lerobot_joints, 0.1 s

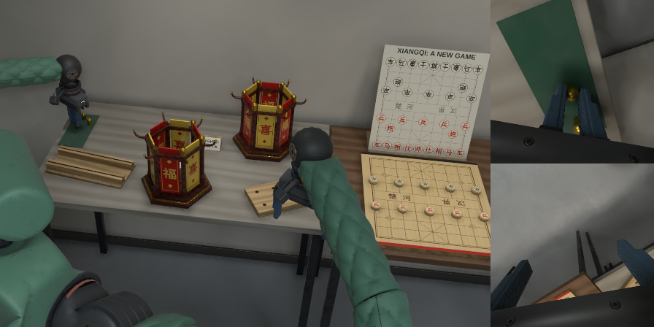R joints 150 79 -121 127 -65 106 -131, 499 -433 300, 0 -1 -100, 0 100 -1, 110. L joints 111 65 -119 94 98 -80 19, 778 540 30, 0 1 -100, 13 99 1, 16. Torso joints 462. Base. Camera -432 -790 1256, 68 37 -63, 51 -86 4
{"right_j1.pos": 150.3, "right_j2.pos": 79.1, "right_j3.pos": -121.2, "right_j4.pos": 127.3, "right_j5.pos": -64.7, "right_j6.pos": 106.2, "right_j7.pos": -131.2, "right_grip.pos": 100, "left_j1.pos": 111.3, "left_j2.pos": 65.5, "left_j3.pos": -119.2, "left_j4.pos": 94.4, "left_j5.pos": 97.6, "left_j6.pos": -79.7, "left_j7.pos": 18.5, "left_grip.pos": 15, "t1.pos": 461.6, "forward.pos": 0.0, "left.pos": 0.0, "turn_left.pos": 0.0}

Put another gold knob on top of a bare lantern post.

{"right_j1.pos": 150.3, "right_j2.pos": 79.1, "right_j3.pos": -121.2, "right_j4.pos": 127.3, "right_j5.pos": -64.7, "right_j6.pos": 106.2, "right_j7.pos": -131.2, "right_grip.pos": 100, "left_j1.pos": 111.7, "left_j2.pos": 65.5, "left_j3.pos": -119.2, "left_j4.pos": 94.5, "left_j5.pos": 97.8, "left_j6.pos": -80.1, "left_j7.pos": 18.5, "left_grip.pos": 0, "t1.pos": 462.1, "forward.pos": 0.0, "left.pos": -0.1, "turn_left.pos": 0.0}
